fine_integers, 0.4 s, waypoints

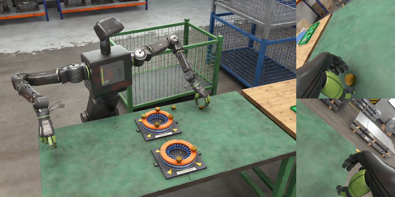R 338 -478 168, 0 1 -100, 99 -17 0, 46, tips 15 17 125, 23 77 125, 6 77 125, -10 41 66, -21 39 60. L 317 565 42, 0 1 -100, -88 -48 0, 45, tips 15 -17 124, 21 -77 126, 4 -77 125, -13 -78 122, -27 -80 110. Base. Camera 1670 -667 1217, -73 43 -53, 51 86 -1
33830,-47830,16783,-23944,-20228,-65,4552,1507,1668,12452,2344,7697,12525,584,7743,12515,-1013,4052,6603,-2103,3869,5994,31658,56455,4158,-26936,16042,115,4547,1532,-1657,12431,2058,-7726,12571,360,-7682,12527,-1272,-7757,12171,-2714,-8019,10959,0,0,0

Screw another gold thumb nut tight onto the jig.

33860,-47812,16784,-23944,-20226,-54,4544,1498,1679,12452,2340,7692,12527,563,7787,12459,-1017,4058,6596,-2073,3860,6001,31739,56502,2411,-26936,16027,105,4543,1571,-1585,12435,2054,-7722,12573,359,-7677,12531,-1267,-7780,12165,-2713,-8035,10958,5,-4,1
